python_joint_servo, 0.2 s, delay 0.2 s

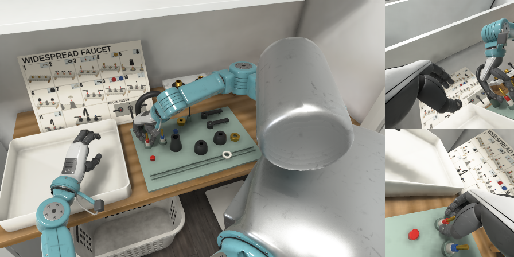R joints 92 26 -83 103 48 -84 73, 567 -65 50, 0 -1 -100, 100 6 0, 25, tips 15 27 124, 21 67 125, 4 67 125. L joints 48 42 -34 98 126 -29 -57, 588 109 148, 35 -78 -52, -37 39 -84, 40, tips 15 -19 124, 21 -75 125, 4 -74 125. Torso joints 230. Base. Camera 81 375 709, 40 -60 -69, -82 -57 2
right.servo_j([1.614, 0.459, -1.456, 1.801, 0.831, -1.460, 1.282])
right.gripper.move(0.025)
right.move_thumb(0.015, 0.027, 0.124)
right.move_index(0.021, 0.067, 0.125)
right.move_middle(0.004, 0.067, 0.125)
left.servo_j([0.844, 0.739, -0.592, 1.714, 2.196, -0.511, -0.996])
left.gripper.move(0.040)
left.move_thumb(0.015, -0.019, 0.124)
left.move_index(0.021, -0.075, 0.125)
left.move_middle(0.004, -0.074, 0.125)
torso.move(0.230)
base.move(0.000, 0.000, 0.000)

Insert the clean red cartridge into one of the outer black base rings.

right.servo_j([1.613, 0.459, -1.456, 1.801, 0.828, -1.458, 1.283])
right.gripper.move(0.015)
right.move_thumb(0.015, 0.032, 0.124)
right.move_index(0.021, 0.063, 0.125)
right.move_middle(0.004, 0.062, 0.125)
left.move_thumb(0.014, -0.019, 0.124)
left.move_middle(0.004, -0.075, 0.125)
